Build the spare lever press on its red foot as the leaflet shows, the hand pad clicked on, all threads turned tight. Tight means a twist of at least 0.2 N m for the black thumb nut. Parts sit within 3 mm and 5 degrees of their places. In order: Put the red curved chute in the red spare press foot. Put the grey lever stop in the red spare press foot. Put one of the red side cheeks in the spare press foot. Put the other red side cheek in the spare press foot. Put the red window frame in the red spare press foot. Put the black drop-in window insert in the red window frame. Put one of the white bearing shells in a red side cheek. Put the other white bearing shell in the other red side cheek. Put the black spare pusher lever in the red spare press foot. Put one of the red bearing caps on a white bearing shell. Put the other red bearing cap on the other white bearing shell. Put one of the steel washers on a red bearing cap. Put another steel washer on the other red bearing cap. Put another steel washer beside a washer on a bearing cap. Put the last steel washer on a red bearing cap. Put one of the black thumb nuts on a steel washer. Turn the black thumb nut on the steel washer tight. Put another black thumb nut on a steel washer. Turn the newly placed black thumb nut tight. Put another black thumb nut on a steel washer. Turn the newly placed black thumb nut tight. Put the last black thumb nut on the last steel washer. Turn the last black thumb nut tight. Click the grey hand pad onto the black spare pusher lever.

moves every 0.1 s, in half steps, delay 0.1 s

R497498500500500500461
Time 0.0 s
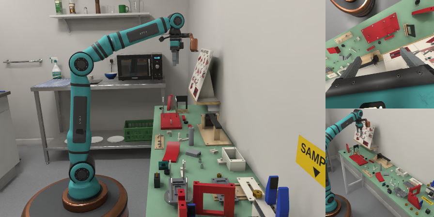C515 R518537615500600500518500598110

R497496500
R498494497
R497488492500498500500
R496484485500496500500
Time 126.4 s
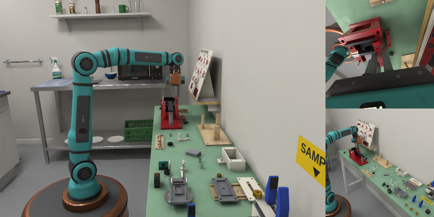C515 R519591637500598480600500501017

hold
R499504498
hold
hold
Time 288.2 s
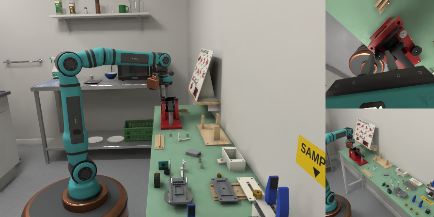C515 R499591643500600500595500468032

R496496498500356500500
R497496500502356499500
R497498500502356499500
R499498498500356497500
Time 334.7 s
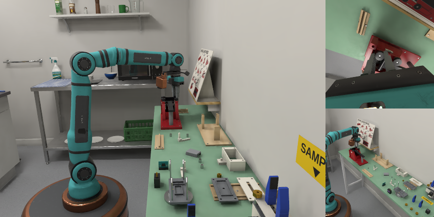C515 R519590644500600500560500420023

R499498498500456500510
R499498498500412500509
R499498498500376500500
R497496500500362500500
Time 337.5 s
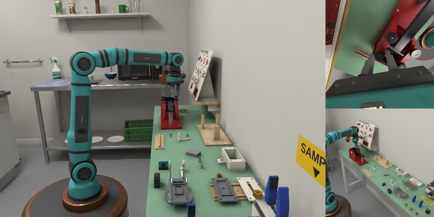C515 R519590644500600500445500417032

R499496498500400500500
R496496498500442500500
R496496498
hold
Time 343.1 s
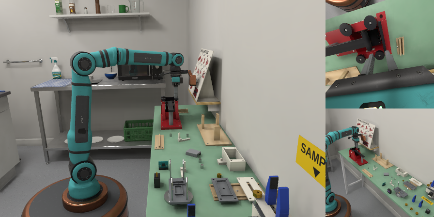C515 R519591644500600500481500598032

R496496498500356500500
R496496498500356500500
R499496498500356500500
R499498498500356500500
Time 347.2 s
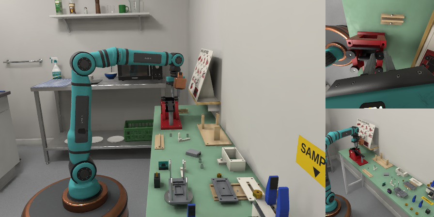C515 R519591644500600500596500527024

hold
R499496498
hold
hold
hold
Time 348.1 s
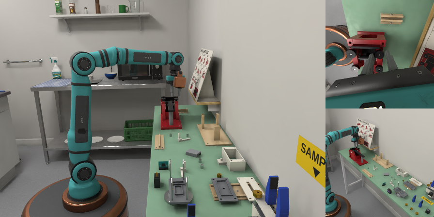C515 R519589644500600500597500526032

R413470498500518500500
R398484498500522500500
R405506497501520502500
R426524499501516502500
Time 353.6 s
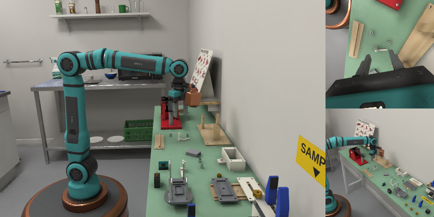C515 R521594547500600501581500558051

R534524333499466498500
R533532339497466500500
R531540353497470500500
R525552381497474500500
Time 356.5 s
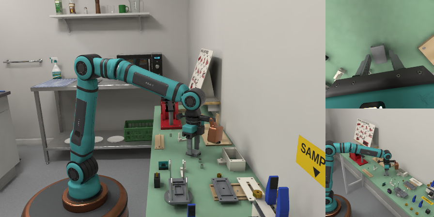C515 R530622504500600500558500581051

hold
hold
hold
hold
R498498501500500500460
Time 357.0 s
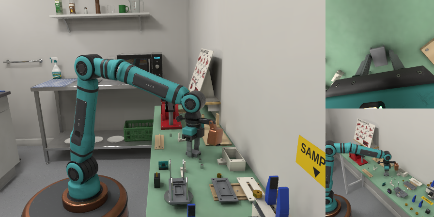C515 R530623504500600500558500581051

R498498501500500500460
R498498501500500500460
R500496503500500500490
R500496503500500500490
R500498503500500500490
R498498501
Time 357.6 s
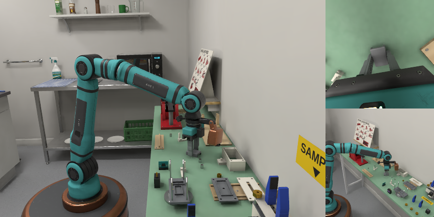C515 R531623504499600500558500581037

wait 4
R498494501
R497492502
R498480504
R496468508500502500500
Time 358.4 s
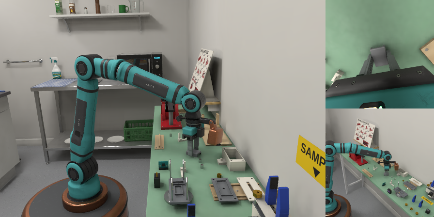C515 R530622504499600500558500581037

R495448519500506500500
R493432533500510500500
R486418558500518503500
R479412584498526504500
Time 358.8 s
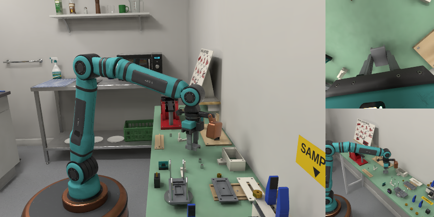C515 R530615507499600500561500579037

R472416612499534506500
R468424630499538508500
R465432642499542508500
R464440651499544508500
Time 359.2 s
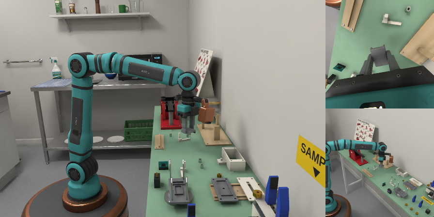C515 R525601526496600499576504565037

R462444655499546508500
R463446656499548508500
R463448656497548510500
R463448656497548510500
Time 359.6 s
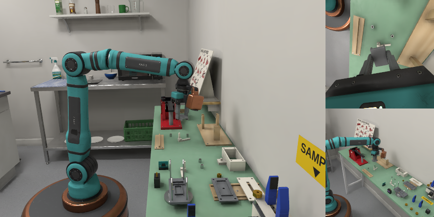C515 R520594547492600499588507546037

R463450656497546510500
R462454655497546510500
R463464649496544508500
R465478639494542509500
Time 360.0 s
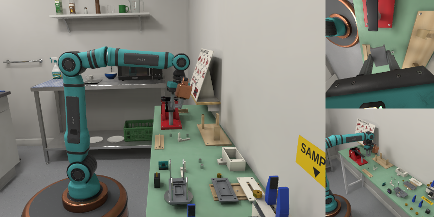C515 R515586571487599499597513522037

R472502615496534508500
R477520588498526507500
R485532557500518503500
R490534533
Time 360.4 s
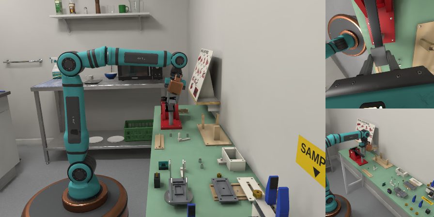C515 R511587589483599499598517504037

R494526515500506500500
R496516505
R498506501
hold
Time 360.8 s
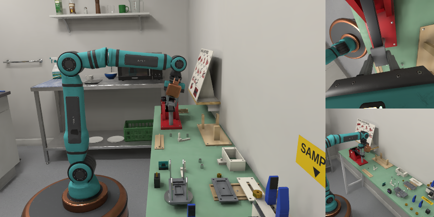C515 R510591592483598500598517500037

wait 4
R498498497
hold
hold
hold
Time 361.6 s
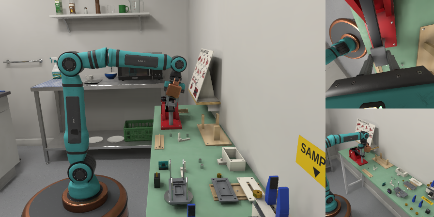C515 R510591591483599500599517500037

hold
R498504501
R498510501
R498514501
R497512500
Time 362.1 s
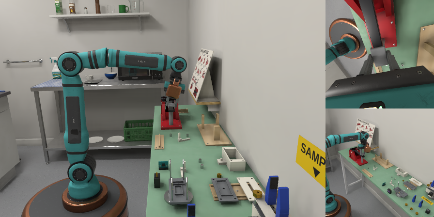C515 R510592592483599500599517500037

R494508499
R493504500
R492500499
R493498500
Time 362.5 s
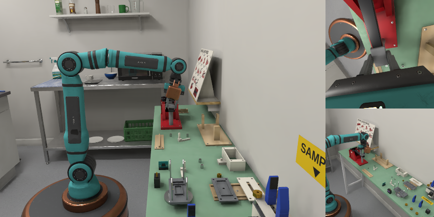C515 R510594592483599500599517500037

R494498499501500494500
R494498499502500489500
R494500499501500482500
R496502498500500477500
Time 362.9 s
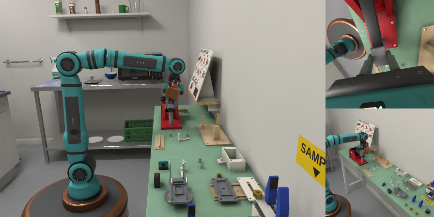C515 R509594592486599500599514500037

R497504500500500477500
R500504500500500480500
R500510500501500484500
R500516500
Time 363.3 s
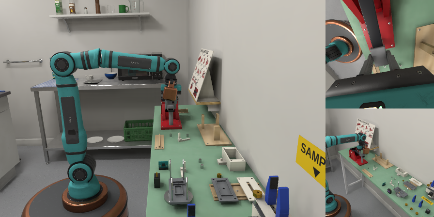C515 R509595592497600500600503500037

R500516500
R500518500
hold
hold
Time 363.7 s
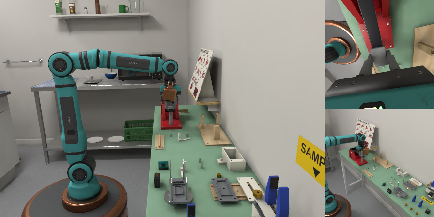C515 R509596592500600500600500500037

hold
R499510498
R499502498500500500500
R499496498
R499490498
R499488498
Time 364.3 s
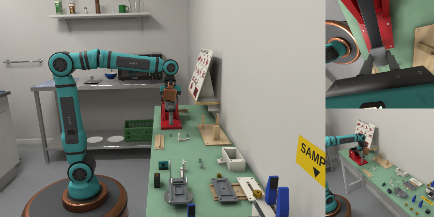C515 R509596592500600500600500501037

hold
hold
hold
hold
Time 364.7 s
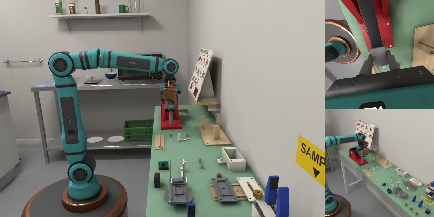C515 R509595592500600499600500501037

R497496500
R497500500
R499502498
R499504498
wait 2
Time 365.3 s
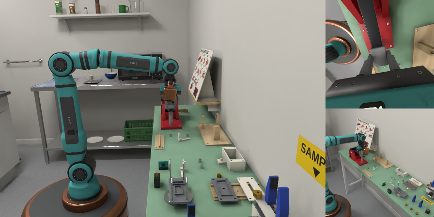C515 R509595592500600500600500501037

hold
hold
R497498500500500500510
R497498500499500498508
hold
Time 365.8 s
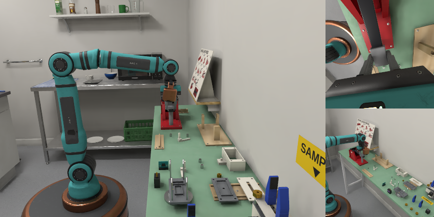C515 R509596592500600501600500501041

hold
R499498498500500500500
hold
hold
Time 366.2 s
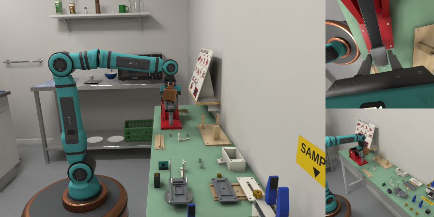C515 R509596592500600500600500501045

R497498500
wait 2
R497496500
R497492500
R498480501
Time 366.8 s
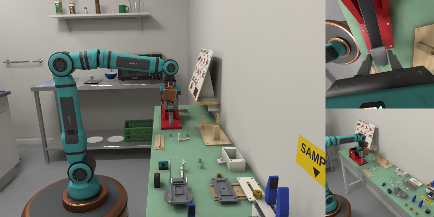C515 R509596592500600500600500501045

R498466501
R500444500
R499426498
R497414500
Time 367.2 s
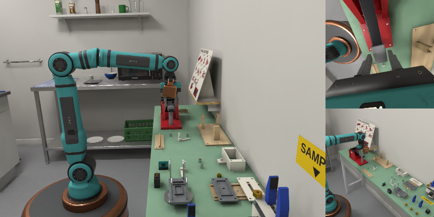C515 R509590592500600500600500501045

R497410500
R497422500
R497438500
R499458498
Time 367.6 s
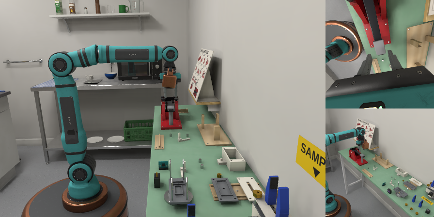C515 R509576592500600500600500501045

R499474498
R497486500
hold
hold
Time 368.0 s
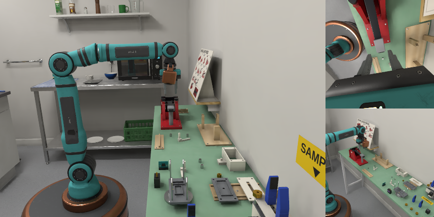C515 R509573592500600500600500501045

hold
hold
hold
hold
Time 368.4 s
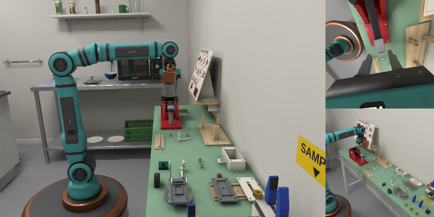C515 R509573592500600500600500501045

hold
hold
hold
hold
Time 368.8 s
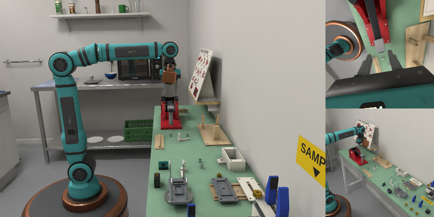C515 R509573592500600501600500501045

done
